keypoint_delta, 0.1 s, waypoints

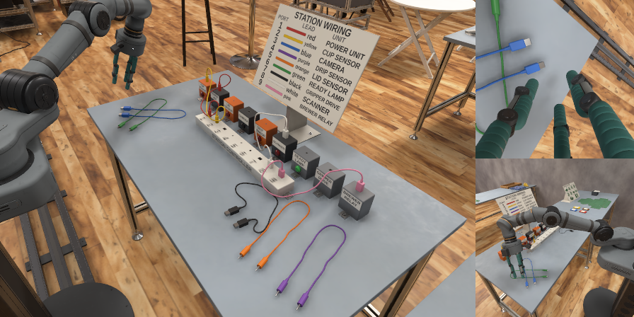R -449 576 1214, -37 93 1, -87 -34 -36, 45. Base. Camera 694, 0 62 78, 100 0 0

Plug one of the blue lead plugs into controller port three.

R489506494544501510552527481 B500501500
